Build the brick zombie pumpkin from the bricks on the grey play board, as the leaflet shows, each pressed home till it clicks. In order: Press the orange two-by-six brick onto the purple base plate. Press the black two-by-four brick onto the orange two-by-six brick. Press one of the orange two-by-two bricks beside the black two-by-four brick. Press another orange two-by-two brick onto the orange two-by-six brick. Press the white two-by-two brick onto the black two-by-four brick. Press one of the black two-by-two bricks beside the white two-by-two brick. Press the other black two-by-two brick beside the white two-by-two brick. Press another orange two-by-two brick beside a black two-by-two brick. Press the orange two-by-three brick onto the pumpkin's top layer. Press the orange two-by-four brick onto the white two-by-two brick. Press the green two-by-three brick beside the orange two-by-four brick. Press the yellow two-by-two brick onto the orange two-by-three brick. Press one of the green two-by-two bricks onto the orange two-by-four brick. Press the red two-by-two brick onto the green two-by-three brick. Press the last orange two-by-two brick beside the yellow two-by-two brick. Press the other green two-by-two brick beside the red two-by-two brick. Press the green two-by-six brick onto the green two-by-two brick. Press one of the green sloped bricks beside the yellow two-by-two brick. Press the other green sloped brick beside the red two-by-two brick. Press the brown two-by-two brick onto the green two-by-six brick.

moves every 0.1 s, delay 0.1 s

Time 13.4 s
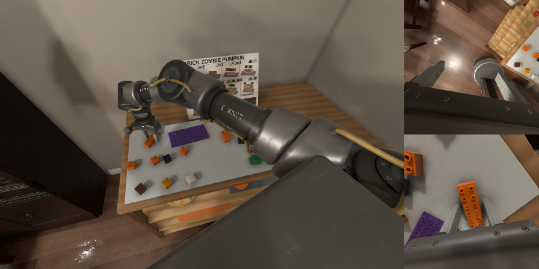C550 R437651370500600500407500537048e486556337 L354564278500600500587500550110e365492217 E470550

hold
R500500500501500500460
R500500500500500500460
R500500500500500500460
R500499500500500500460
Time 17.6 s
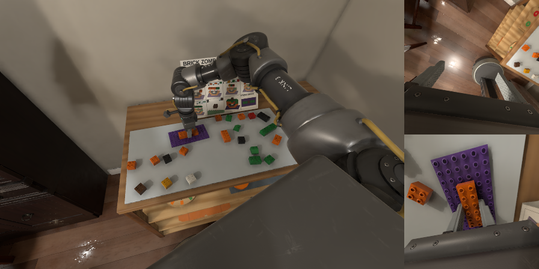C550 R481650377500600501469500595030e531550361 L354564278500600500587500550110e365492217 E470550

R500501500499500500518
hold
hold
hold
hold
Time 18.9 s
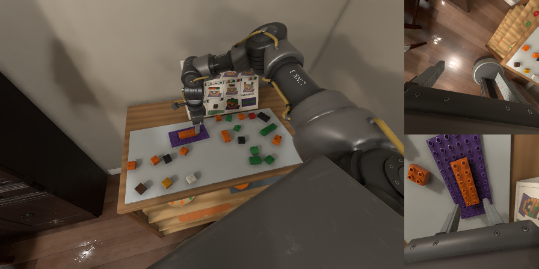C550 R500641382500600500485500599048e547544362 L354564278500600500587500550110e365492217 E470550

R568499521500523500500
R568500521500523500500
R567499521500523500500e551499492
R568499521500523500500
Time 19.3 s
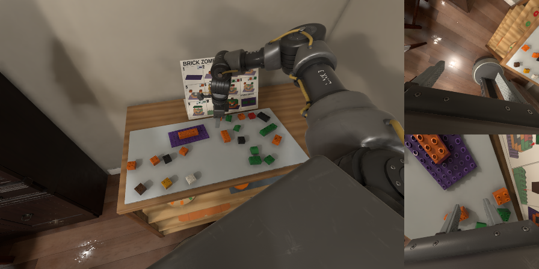C550 R523641389500600500512500599048e569544360 L354564278500600500587500550110e366492216 E470550

R568499521500523500500
R569500521500523499500
R568500521500522499500
R567500521500522500500
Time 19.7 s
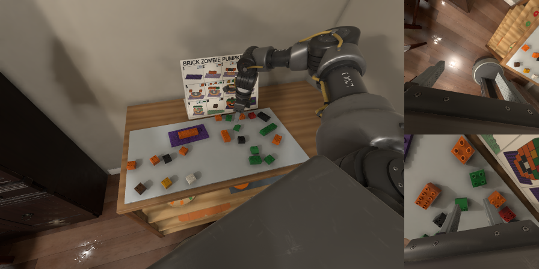C550 R553640398500600500545500589048e585545356 L354563278500600500587500550110e366491216 E470550

R567500521500523500500
R566501520500523500500
R560503519500523499500
R547505515500519499500
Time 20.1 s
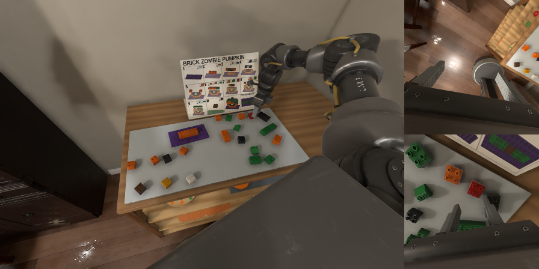C550 R575641405500600500568501574048e594548352 L354563278500600500587500550110e365491217 E470550

R530507509500514499500
R515506505501508500500
R505504502
hold
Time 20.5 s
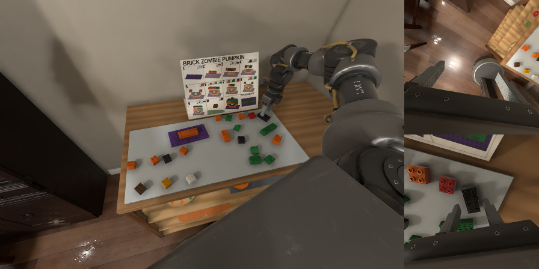C550 R583643408500600500577500564048e594550352 L354564278500600500587500550110e366491216 E470550

hold
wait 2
R500509499
R500518499
R500522499
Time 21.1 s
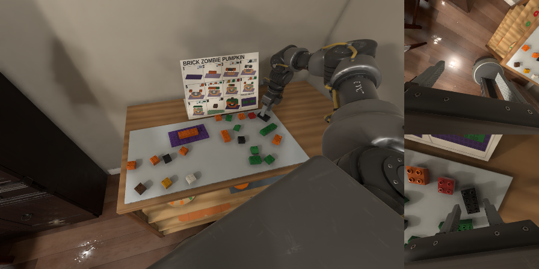C550 R583645408500600500577500564048e594552352 L354564278500600500587500550110e366491217 E470550

R499518500
R500510500
hold
hold
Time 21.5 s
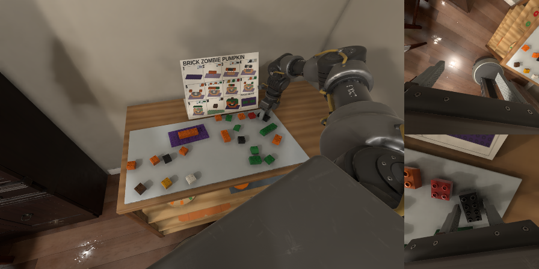C550 R583651407500600500577500564048e593554353 L354564277500600500587500550110e366491216 E470550

hold
hold
R500500500500500500460
R500500500500500500460
R500500500500500500460
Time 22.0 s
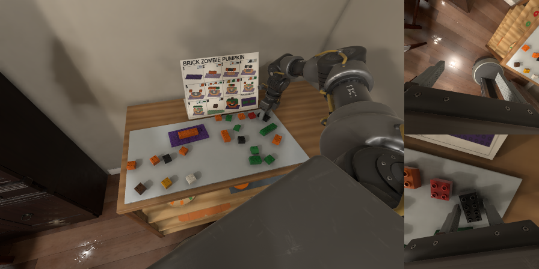C550 R583651408500600500577500564043e593554353 L354564278500600500587500550110e366491216 E470550

R500500500500500500460
R500500500500500500469
hold
R500495500
R500488500
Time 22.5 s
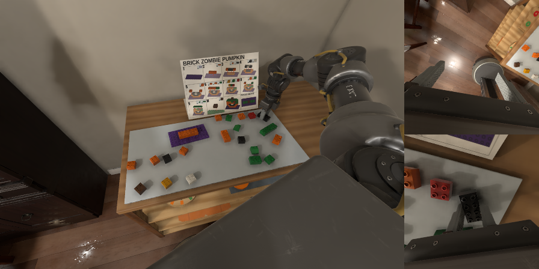C550 R583651408500600500577500564031e593554353 L354564278500600500587500550110e366491216 E470550

R496475498500498500500
R490460496500495499500
R476454492500490500500
R459459487499485500500
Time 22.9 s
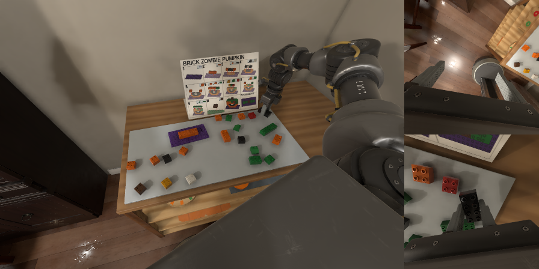C550 R579638406500600501573499569031e595547351 L354563278500600500587500550110e365491217 E470550

R445472483499481500500
R437484481499480500500
R436495480499480500500
R435501480499480500500
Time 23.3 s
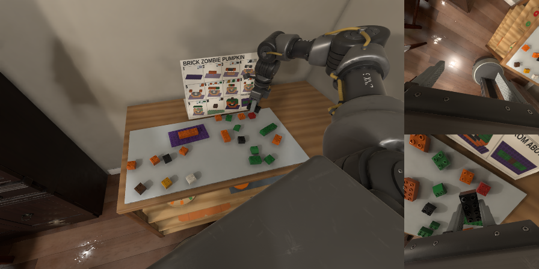C550 R553630399500600500550500587031e591542353 L354564278500600500587500550110e366491217 E470550

R434505480500480500500
R435506480500480500500
R434507479500480501500e458499513
R435506480500480501500
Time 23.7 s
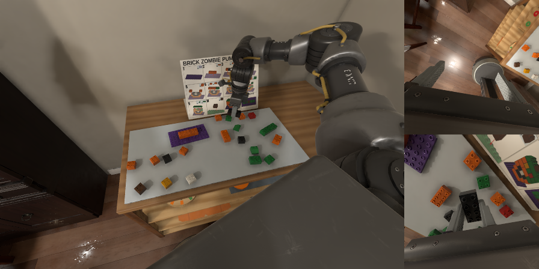C550 R531632392501600500528500596031e577542358 L354564278500600500587500550110e366491217 E470550

R435507479500480501500
R436507480500480500500
R435506480500480500500
R434506479500480500500
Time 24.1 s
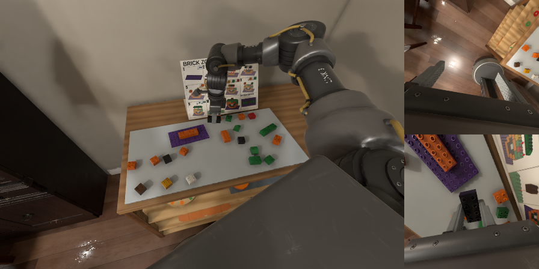C550 R506635384501600500501500600031e557543362 L354564278500600500587500550110e365492216 E470550

R438507480500480500500
R443509482500480500500
R457512487500483501500
R473512492500487501500
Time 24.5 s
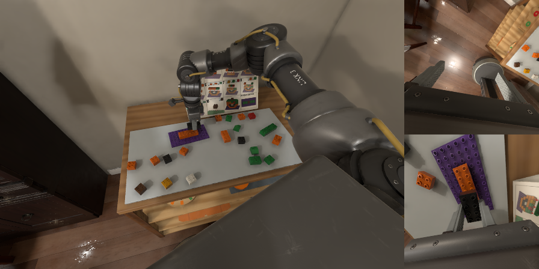C550 R484639377501600500475500597031e537545361 L354564278500600500587500550110e366492217 E470550

R489510497500493501500
R497505499500497500500
hold
hold
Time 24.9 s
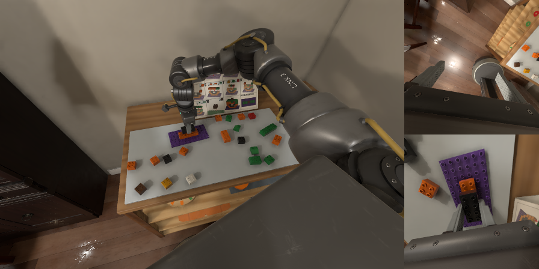C550 R480642376500600500468500595031e533547361 L354564278500600500587500550110e365492216 E470550

hold
R500503500
R501507501
R501509500
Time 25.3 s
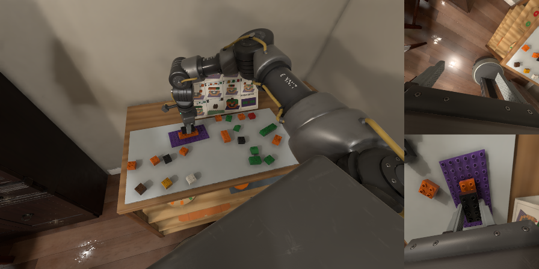C550 R481643377500600500468500595031e533548361 L354564278500600500587500550110e365492217 E470550

R500507500
R499504500
hold
R499500499
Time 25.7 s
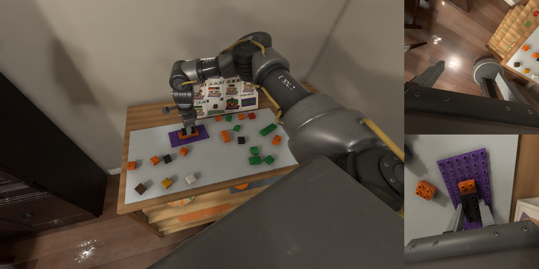C550 R480645377500600500469500595031e533549361 L354564278500600500587500550110e365492217 E470550

R500501499
R500504499
R500507500
R500510500
